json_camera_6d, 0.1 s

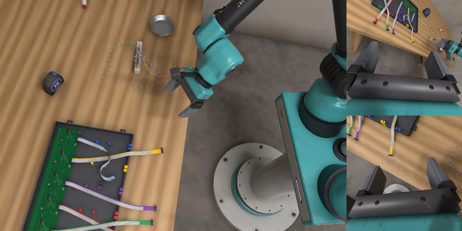R 13 -43 926, -65 56 51, -46 -83 33, 84. L 178 330 688, -84 -25 48, 20 -97 -14, 94. Camera 1010, 10 -38 -92
{"right": {"position": [0.013, -0.043, 0.926], "rotation": [-0.607, 0.024, -0.794, -0.460, -0.825, 0.327], "gripper": 0.084}, "left": {"position": [0.178, 0.330, 0.688], "rotation": [-0.500, 0.025, -0.866, 0.200, -0.969, -0.143], "gripper": 0.094}}

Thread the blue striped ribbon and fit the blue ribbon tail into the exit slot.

{"right": {"position": [-0.001, -0.026, 0.924], "rotation": [-0.668, 0.009, -0.744, -0.404, -0.844, 0.352], "gripper": 0.081}, "left": {"position": [0.178, 0.330, 0.688], "rotation": [-0.500, 0.025, -0.866, 0.201, -0.969, -0.144], "gripper": 0.094}}
